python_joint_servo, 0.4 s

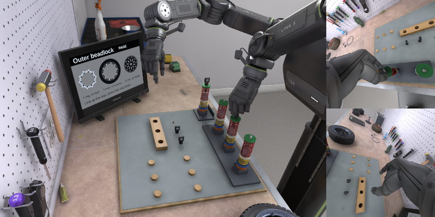R joints 108 33 -102 71 129 -63 -27, 595 -100 252, -16 9 -98, 49 87 0, 28, tips 13 11 104, 13 68 105, 5 36 62, -8 34 55, -18 33 50. L joints 143 13 -126 127 108 -61 127, 373 38 191, -23 -15 -96, -80 -52 28, 8, tips 13 -24 104, 13 -53 105, 5 -37 60, -8 -34 53, -18 -33 48. Torso joints 767. Base. Camera 717 581 601, -16 -81 -57, -98 18 3
right.servo_j([1.878, 0.578, -1.779, 1.233, 2.260, -1.106, -0.463])
right.gripper.move(0.028)
right.move_thumb(0.013, 0.011, 0.104)
right.move_index(0.013, 0.068, 0.105)
right.move_middle(0.005, 0.036, 0.062)
right.move_ring(-0.008, 0.034, 0.055)
right.move_little(-0.018, 0.033, 0.050)
left.servo_j([2.489, 0.228, -2.204, 2.211, 1.880, -1.072, 2.221])
left.gripper.move(0.008)
left.move_thumb(0.013, -0.024, 0.104)
left.move_index(0.013, -0.053, 0.105)
left.move_middle(0.005, -0.037, 0.060)
left.move_ring(-0.008, -0.034, 0.053)
left.move_little(-0.018, -0.033, 0.048)
torso.move(0.767)
base.move(0.000, 0.000, 0.000)

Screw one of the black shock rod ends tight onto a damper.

right.servo_j([1.878, 0.579, -1.780, 1.234, 2.259, -1.105, -0.463])
right.move_thumb(0.012, 0.010, 0.104)
right.move_index(0.013, 0.067, 0.105)
right.move_little(-0.017, 0.033, 0.050)
left.servo_j([2.391, 0.428, -2.152, 2.273, 1.670, -0.916, 1.421])
left.gripper.move(0.000)
left.move_thumb(0.014, -0.041, 0.099)
left.move_index(0.016, -0.035, 0.099)
left.move_middle(0.005, -0.037, 0.056)
left.move_ring(-0.008, -0.034, 0.051)
left.move_little(-0.017, -0.033, 0.046)
